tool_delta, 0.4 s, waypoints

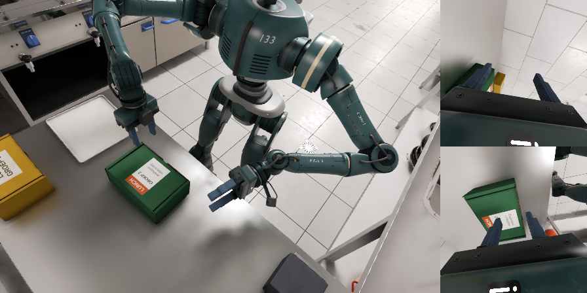R -145 635 494, 12 99 -10, 63 0 78, 51. L 66 639 298, -82 18 -55, -12 -98 -14, 90. Base. Camera 806, 10 79 60, 99 -13 0

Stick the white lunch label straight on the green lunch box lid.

R572514460500501500526 L500500500500500500500 B500500500
